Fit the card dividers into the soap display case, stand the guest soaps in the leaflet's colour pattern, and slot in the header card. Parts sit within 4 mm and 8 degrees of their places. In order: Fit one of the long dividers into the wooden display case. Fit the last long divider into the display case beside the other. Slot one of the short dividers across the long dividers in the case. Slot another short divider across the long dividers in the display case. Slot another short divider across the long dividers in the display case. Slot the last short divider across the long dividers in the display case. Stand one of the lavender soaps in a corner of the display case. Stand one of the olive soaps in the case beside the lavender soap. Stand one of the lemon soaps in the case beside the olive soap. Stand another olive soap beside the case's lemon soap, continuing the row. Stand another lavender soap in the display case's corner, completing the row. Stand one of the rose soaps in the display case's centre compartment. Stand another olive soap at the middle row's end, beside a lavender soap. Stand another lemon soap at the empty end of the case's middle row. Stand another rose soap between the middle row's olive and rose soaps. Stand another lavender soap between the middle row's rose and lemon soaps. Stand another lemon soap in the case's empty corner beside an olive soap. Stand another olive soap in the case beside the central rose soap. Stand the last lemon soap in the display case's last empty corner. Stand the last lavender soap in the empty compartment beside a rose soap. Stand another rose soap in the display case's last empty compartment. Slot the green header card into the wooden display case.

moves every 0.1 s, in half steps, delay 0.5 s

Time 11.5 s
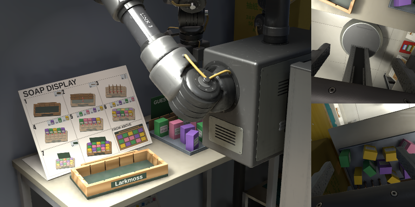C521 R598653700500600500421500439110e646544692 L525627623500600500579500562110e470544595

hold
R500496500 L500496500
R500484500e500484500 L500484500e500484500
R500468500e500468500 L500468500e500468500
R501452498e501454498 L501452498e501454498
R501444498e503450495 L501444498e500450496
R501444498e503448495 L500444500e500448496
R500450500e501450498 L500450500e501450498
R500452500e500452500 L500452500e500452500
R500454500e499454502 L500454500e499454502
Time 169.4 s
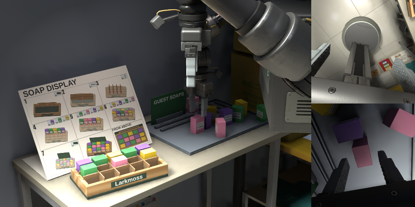C521 R538682702500600500563500422051e586579720 L521598556500600500512500599110e500515498

R500518500
R500516500
hold
R501502498500500500497
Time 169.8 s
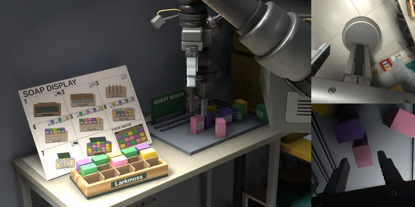C521 R538683702500600500562500422046e585579720 L521598556500600500512500599110e500515498

hold
hold
R500500500
hold
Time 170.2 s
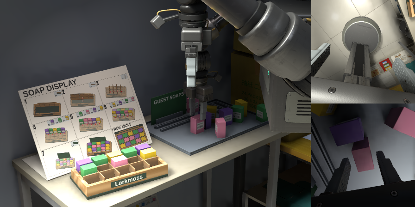C521 R537686702500600500562500421046e583580720 L521598556500600500512500599110e500515498

hold
R500500500500500500495
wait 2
R500500500500500500495
hold
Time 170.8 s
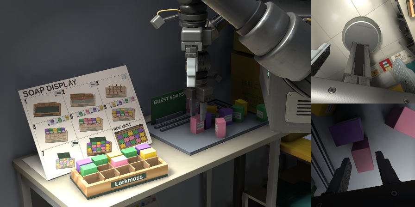C521 R537687702500600500562500421043e583580720 L521598556500600500512500599110e500515498

R501500498500500500495
hold
R501498498500500500495
R500498500
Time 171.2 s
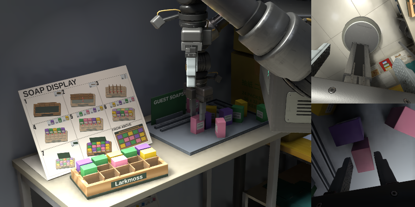C521 R537687702500600500562500421033e583580720 L521598556500600500512500599110e500515498

hold
R500492500
R500476500
R501458498
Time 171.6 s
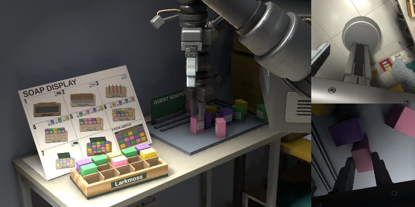C521 R537687702500600500562500421029e583580720 L521598556500600500512500599110e500515498

R499442497
R492440489
R478448476
R455464450e446488497 Le500500500
R431474421498504499500e403486490
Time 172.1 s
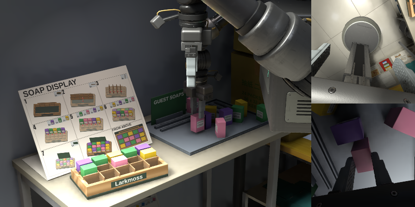C521 R537683702500600500562500421029e585579720 L521598556500600500512500599110e500515498

R410478400500506500500
R404484390500506500500
R399488386500506500500
R403490388498506499500
